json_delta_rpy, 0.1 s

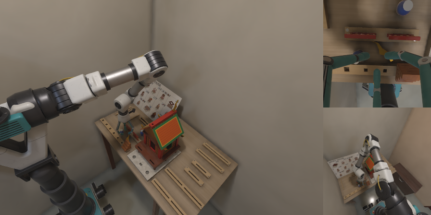R 115 -477 75, 1 1 -100, -91 40 -1, 35, tips 0 -24 200, 21 12 200, -21 12 200. Base. Camera -578 -183 1037, 54 -48 -69, -61 -79 7

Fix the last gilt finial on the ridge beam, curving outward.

{"arm": {"position": {"x": 0.5, "y": -0.8, "z": -4.0}}}
